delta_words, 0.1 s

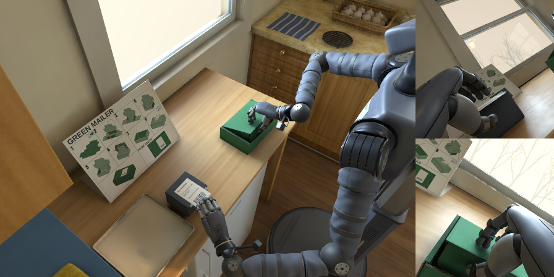R 184 943 900, -41 90 15, -70 -41 58, 30, tips 17 2 124, 22 47 122, 6 47 120, -12 50 118, -28 90 109. L 6 987 527, -33 51 80, 20 86 -47, 35, tips 15 -21 124, 21 -71 126, 4 -71 125, -12 -72 121, -28 -74 109. Base. Camera 1957, 0 76 65, 100 0 0

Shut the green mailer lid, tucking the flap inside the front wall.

R right 2 down 4 near 1 tipnear 1 tipright 2 close 16t500503500m499493496r500500500l501500500 L right 0 close 3t500497500i500504500m500502501r500502500l500503500 B500500500
